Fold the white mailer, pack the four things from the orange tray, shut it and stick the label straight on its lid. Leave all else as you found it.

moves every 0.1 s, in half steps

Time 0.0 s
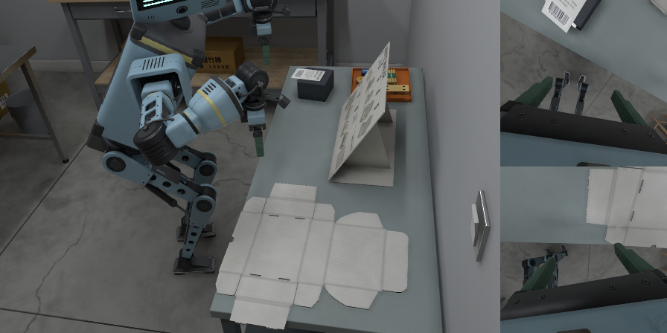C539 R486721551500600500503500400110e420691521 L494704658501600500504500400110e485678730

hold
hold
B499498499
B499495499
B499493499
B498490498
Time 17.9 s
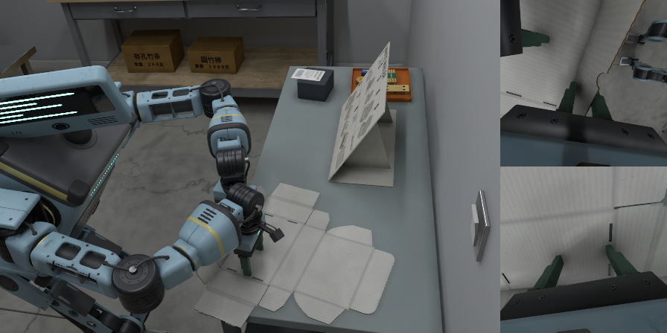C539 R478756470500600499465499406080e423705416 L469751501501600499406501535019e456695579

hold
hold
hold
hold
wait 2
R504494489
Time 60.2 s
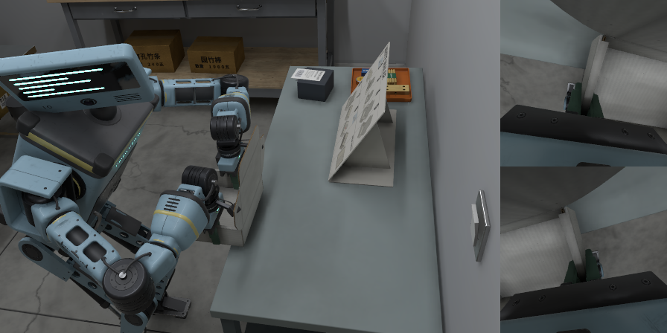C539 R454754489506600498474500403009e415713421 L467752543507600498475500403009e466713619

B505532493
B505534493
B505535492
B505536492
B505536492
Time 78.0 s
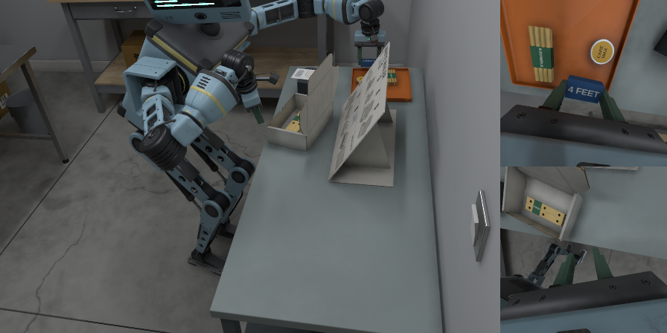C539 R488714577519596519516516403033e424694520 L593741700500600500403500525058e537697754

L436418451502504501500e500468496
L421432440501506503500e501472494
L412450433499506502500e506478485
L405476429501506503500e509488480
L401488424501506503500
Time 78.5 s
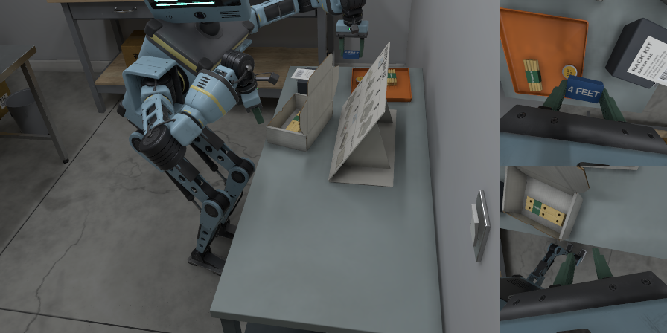C539 R488714577519596519516516403033e423694520 L571725684501600500404501530058e538691751

L399498423501506503500
L400500421499506502500
L405506417499506502500
L411508414499506502500e522490427
L419510404499508502500e520486417
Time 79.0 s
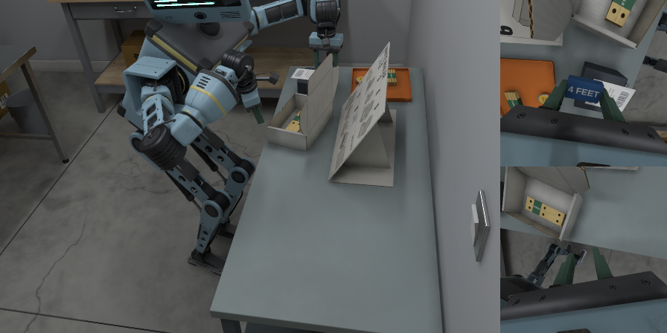C539 R487715577519596519516516403033e423694520 L546725662500600500406500535058e543690737

L426512400500508500500
L433516396500508500500
L436518396499508502500
L437516394499508502500
L437514394500508500500e489496387
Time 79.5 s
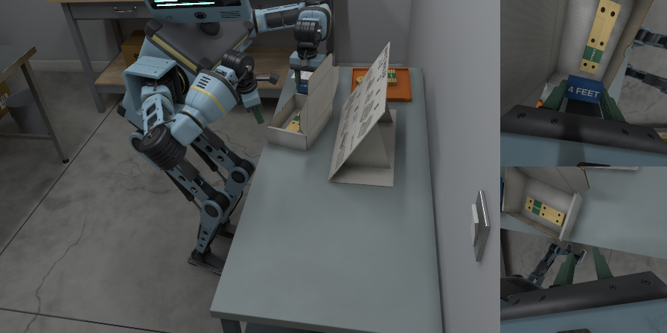C539 R488715577519596519515516403033e423694520 L527729634500600500409500542058e546689708

L437514397498508499500e479490388
L438514399498508499500
L449512413498506499500
L460512433500504500500
L477506464
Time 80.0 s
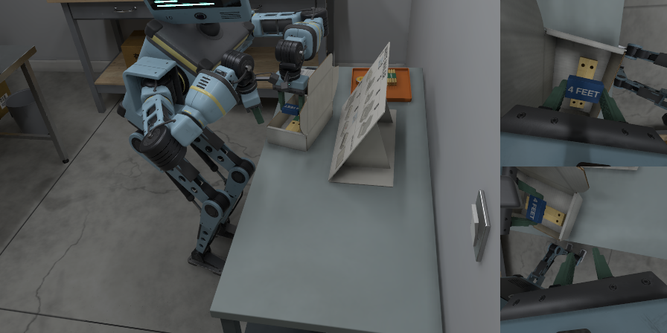C539 R487714577519596519515516403033e424694520 L512733609500600501412500547058e539689681

L493502489497502501500
hold
hold
L500532500
L500562500
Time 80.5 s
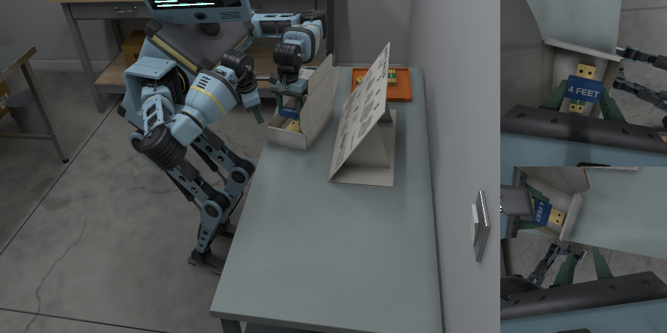C539 R487714577519596519516516403033e424694520 L510736608500600500412500548058e538691680

L502568501e503532502
L502556501e502522501
L500542500
L500530500
L500516500
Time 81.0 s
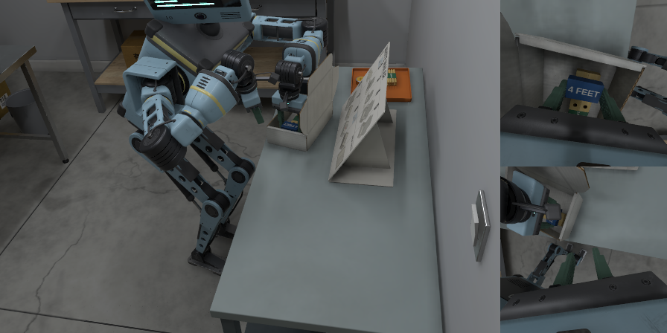C539 R487714577519596519515516403033e424694520 L511750608500600500412500548058e539697681

hold
hold
L500500500500500500515
L500500500500500500511
hold
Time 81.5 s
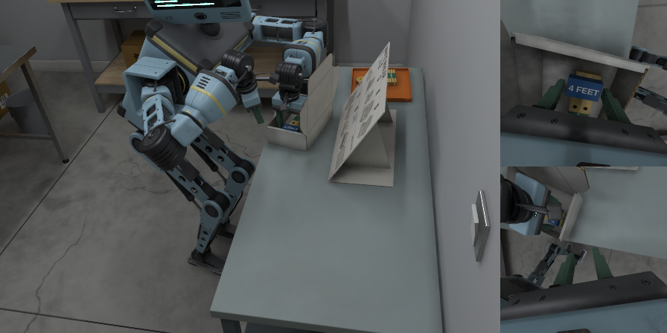C539 R488714577519596519515516403033e424694520 L511750608500600500412500548069e539698681

hold
L500496500
L500478500
L500456500
L500434500
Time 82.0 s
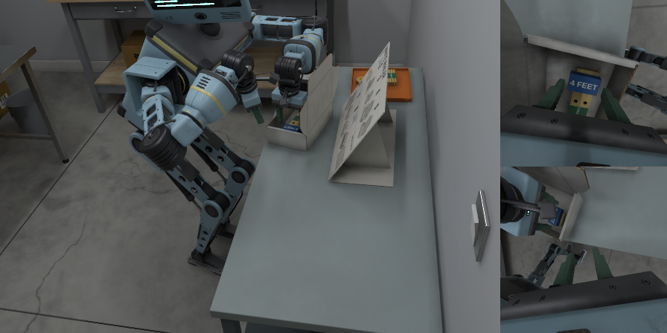C539 R488715577519596519516517403033e424694520 L511744608500600500412500548069e539695681

L502422504
L518432529500496500500
L537450561500492500500e520468560
L552470586502490501500
L559480597502490501500
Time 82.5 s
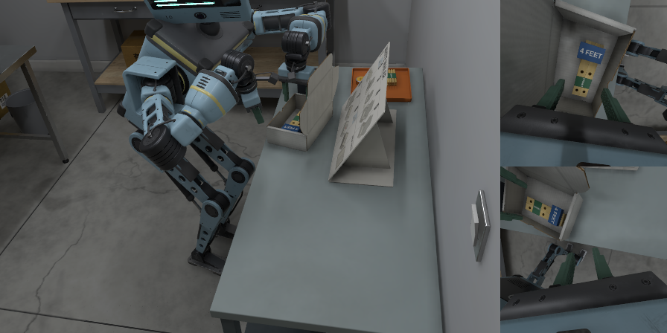C539 R487714577519596519516517403033e423694520 L520729622500600500410500543069e543687693

L561490602500488500500
L561490602500488500500
L561490602502488501500
L562488601502488501500e497498605
L563488599500488500500e489494607
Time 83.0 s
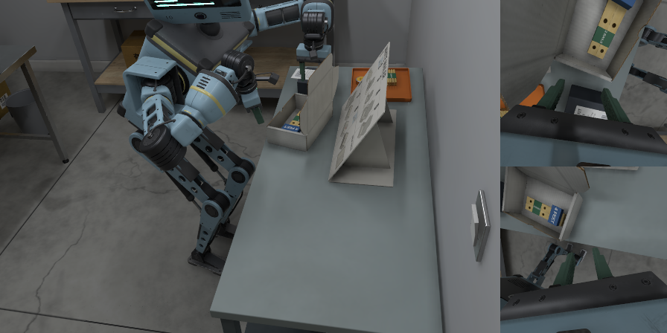C539 R488715577519596519516517403033e423694520 L537726650500600499405500532069e546689723

L567490596501488498500
L578492585503488499500
L593496570502490501500
L605498554500492500500
L611500544501492498500
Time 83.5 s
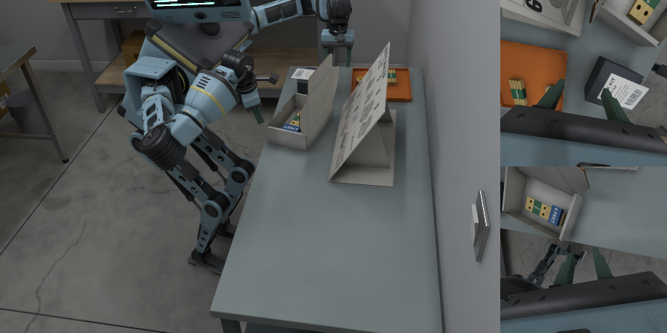C539 R488714577519596519515516403033e423694520 L561725670499600500403499523069e542691742

L613500540501492498500
L615500541501492498500e502492492
L613502540499492497500
L614504538499492497500
L612518537501494498500
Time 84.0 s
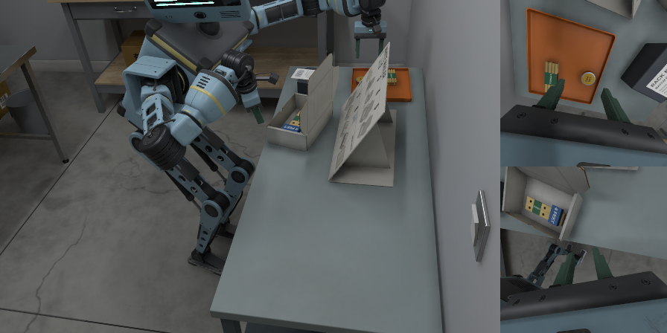C539 R487714577519596519515516403033e423694520 L592726681499600500401499516069e542690739

L609530535501494498481
L594544529499494497500
L574554524499494497500
L543552513
L518540501
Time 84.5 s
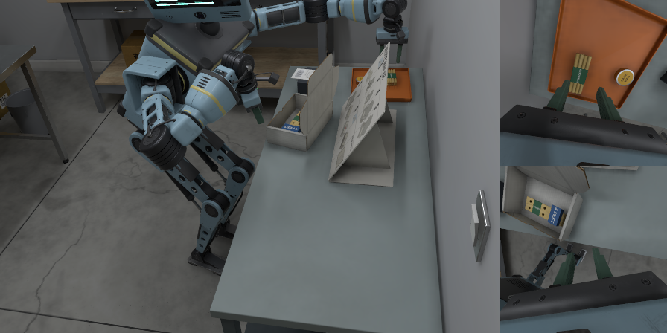C539 R488715577519596519515516403033e423694520 L610738688499600499401499512050e545694728

L504522498
hold
L499500497501500498500
hold
L501506498
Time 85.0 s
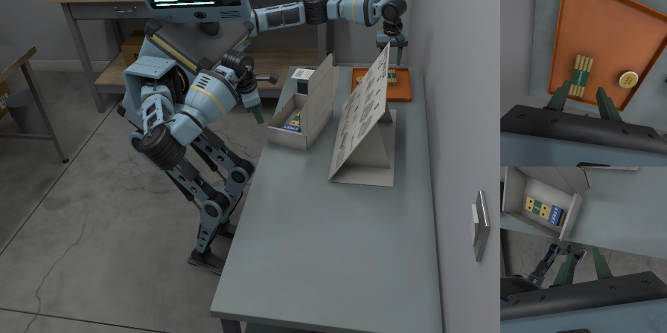C539 R487714577519596519516516403033e423694520 L611740687500600500401500512050e545695728

L506528501500502500500
L512550503500504500500
L511554502
L505546499e502512497
L503538499
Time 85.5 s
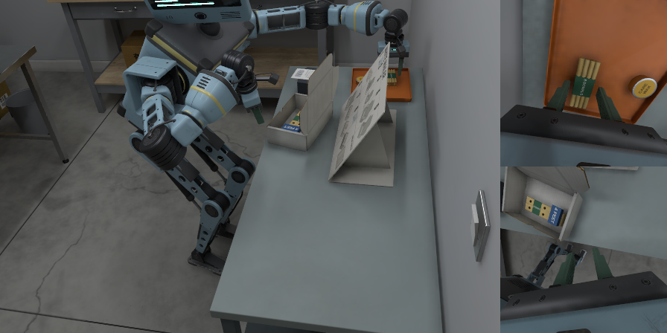C539 R487715577519596519515517403033e423694520 L613752688500600500401500514050e546699727

L500532500
L499520502
L499508502500500500474
hold
hold
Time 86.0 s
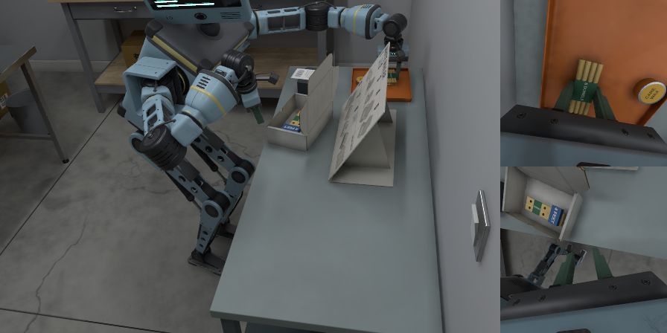C539 R487714577519596519516516403033e424694520 L613755688500600500401500514035e546701727

hold
L500496500
L500478500
L498454499
L491428495
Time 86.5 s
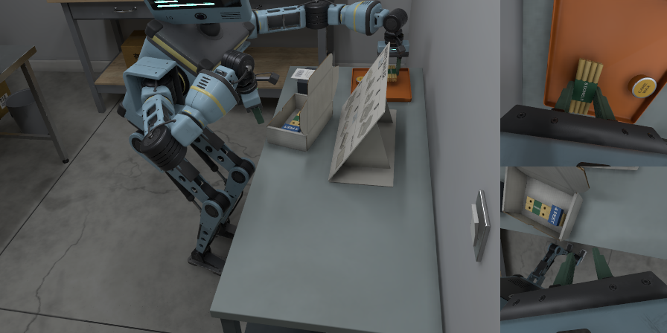C539 R488715577519596519515517403033e424695520 L612748688500600500401500514035e546699727

L476412490500502500500
L448410482500504500500
L423418474499504502500
L402434466501506503500e489474542
L390452462501508503500e490478538
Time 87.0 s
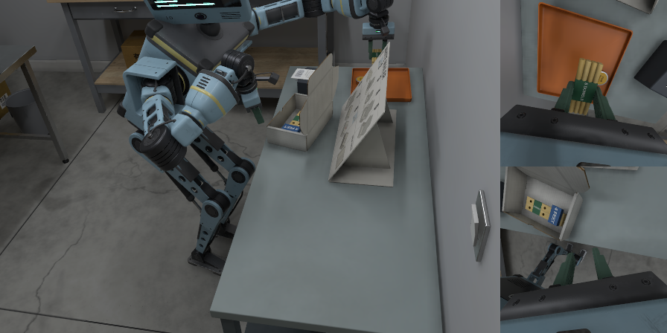C539 R488715577519596519516517403033e424695520 L594727681501600500402501518035e543691737

L385474459501508503500
L381492459501506503500
L379500458499506502500
L380502456499508502500
L379502453500508504500
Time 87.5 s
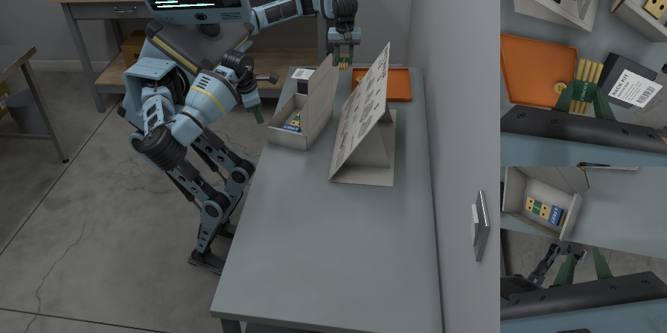C539 R487714577519596519516517403033e424695520 L562725670501600500403501524035e542691743

L382504448501508503500e508496474
L392508435501510503500e513490454
L403514421501514503500
L415520407499516502500
L425522399499518502500
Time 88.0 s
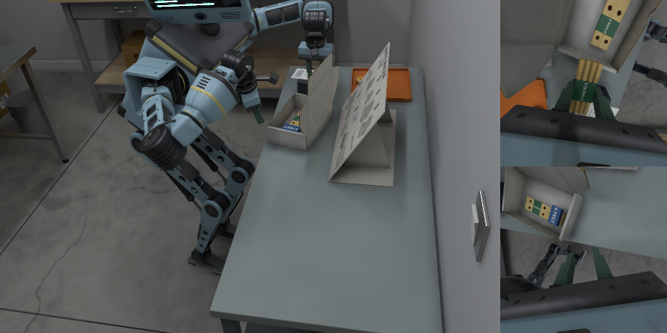C539 R488715577519596519515516403033e424695520 L535728649500600500407500536035e545690727

L430522397499518502500e507502388
L434522399500516500500e499498391
L441518415498514499500e493498408
L455514434497512501500
L477510464
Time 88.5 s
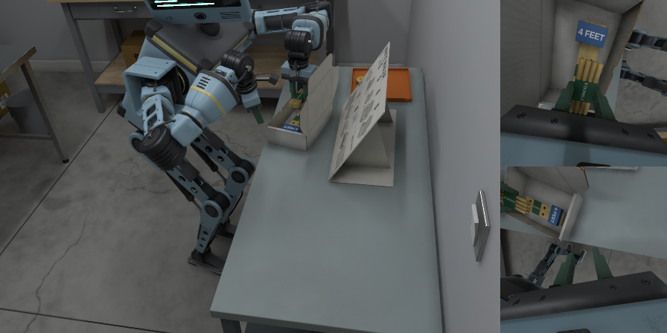C539 R487715577519596519515516403033e424694520 L520733627500600500412500548035e545690701

L493502489
hold
hold
L500532500
L500564500
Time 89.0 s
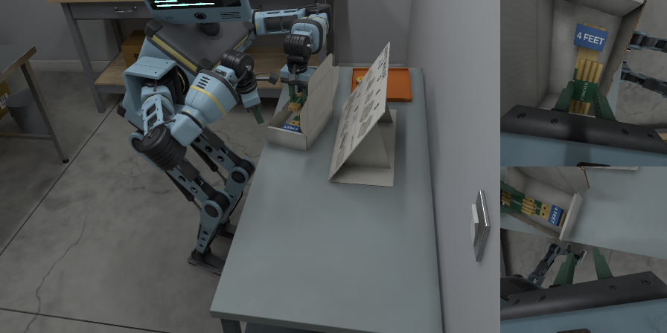C539 R487714577519596519516516403033e424694520 L519738626500600500412500548035e545692700

L502568501
L502556501
L500542500
L499530502
L500514500
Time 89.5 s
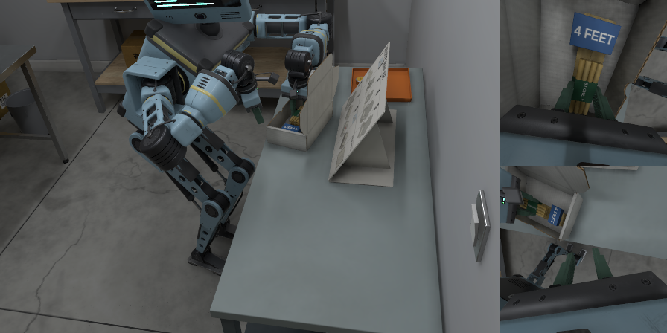C539 R487714577519596519515516403033e423694520 L520750626500600500412500548035e545700700

L500504500
hold
hold
L500500500500500500515
L500500500500500500510
hold
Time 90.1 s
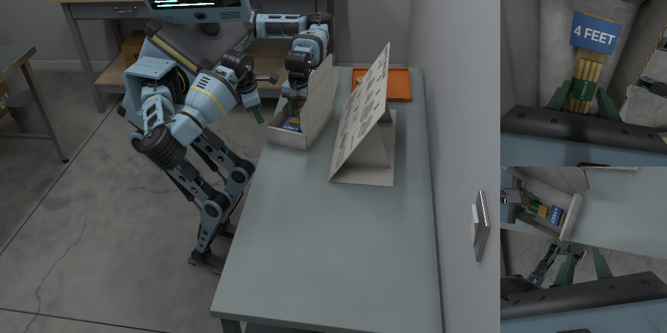C539 R487714577519596519515516403033e423694520 L520750626500600500412500548045e545700700

hold
hold
hold
L500486500
L500464500e499474497
L500440500e499460497
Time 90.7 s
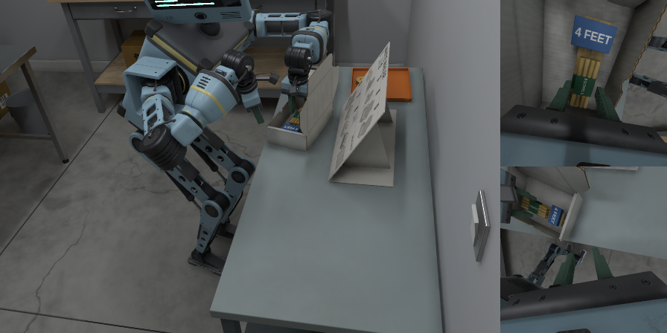C539 R488714577519596519516516403033e423694520 L520745626500600500412500548045e545698700

L500422500e498454496
L514422520498486499500
L538438554494460499500
L558460587490440497500
L568476602487428495500
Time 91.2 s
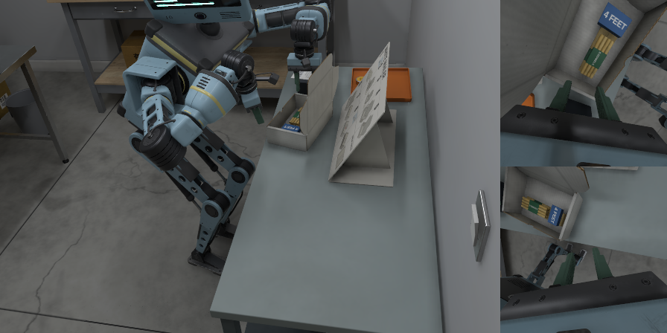C539 R488715577519596519516517403033e423694520 L529729640503600494401504517045e546689714

L570482603487424495500e490498637
L572484604486424496500e477496632
L579484599488428497500
L588488591489432496500
L599494581490438497500
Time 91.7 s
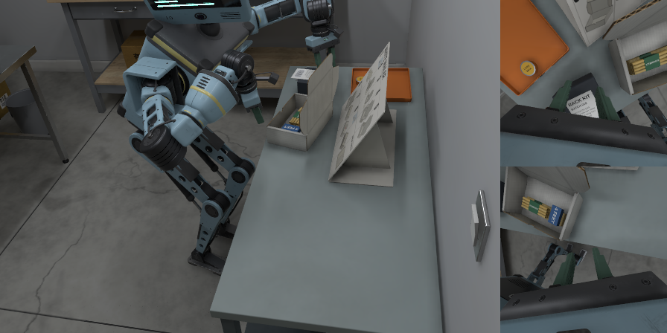C539 R487714577519596519516517403033e424695520 L551725666514598486414505450045e540690747

L607500571490446497500
L611504564490448497500e477506547
L612506562490444497500
L601522556491450495500
L581554544495466497500
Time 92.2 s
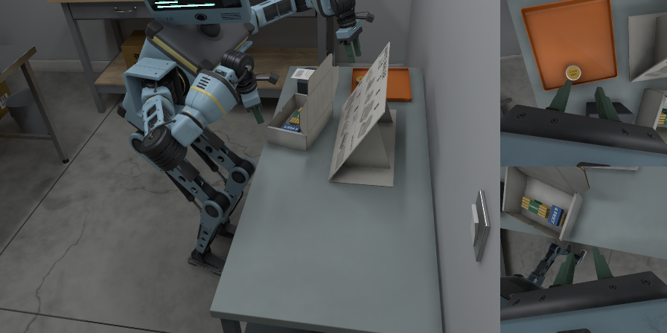C539 R487714577519596519516516403033e424695520 L579729683523596486447500415045e534693759

L553568528497480498513
L523558511
L503536502
L498514499
hold
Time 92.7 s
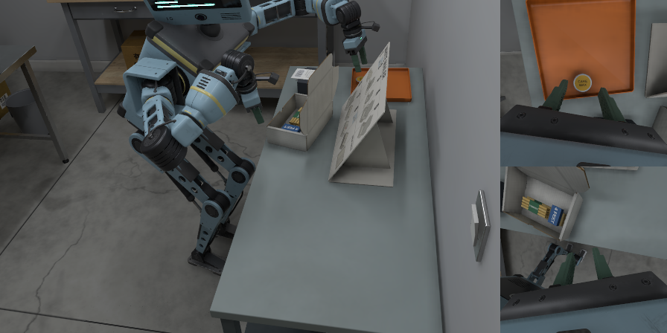C539 R488714577519596519515516403033e424695520 L584739686524596486452500412058e533698761

hold
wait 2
L500528500
L500554500
L500556500e498510503
L500542500500498500500
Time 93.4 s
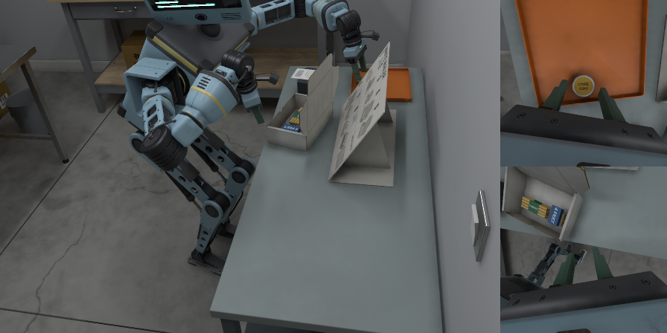C539 R488715577519596519515516403033e424695520 L584748686524596487452500412058e533700761

L500534500
L499532502
L500520500
L500508500500500500474
hold
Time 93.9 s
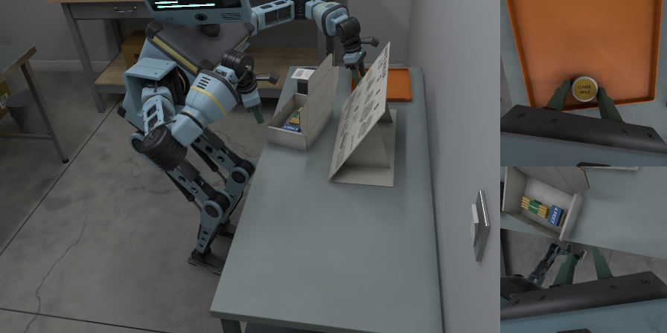C539 R488714577519596519515516403033e424695520 L584754686524596487452500412045e533702761

hold
hold
L500496500
L500478500
L498454499
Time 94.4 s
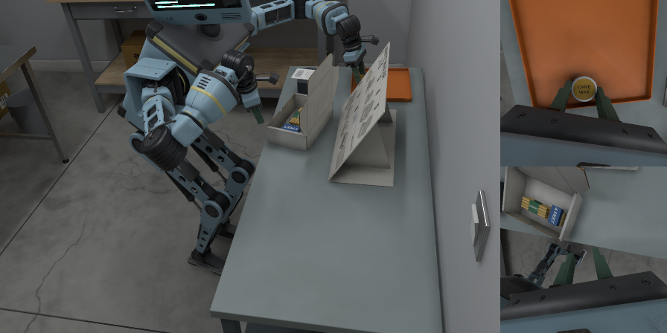C539 R488714577519596519515516403033e424695520 L584751686524596487452500412044e533701761

L497432498
L491416495
L474406485
L455406474e506466490
L431432460e508466482
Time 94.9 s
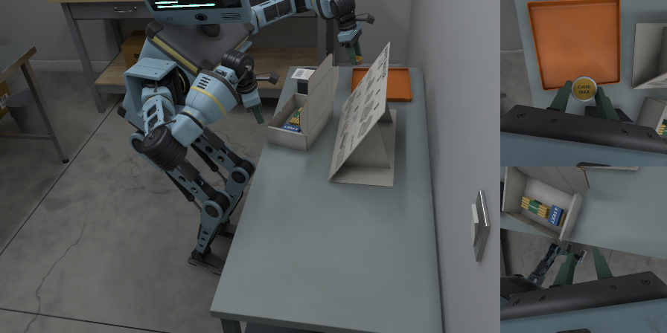C539 R488715577519596519515517403033e424695520 L577728682525596487453500412044e534694760

L410464448
L400488442
L396498440
L403502432e526486448
L411506423
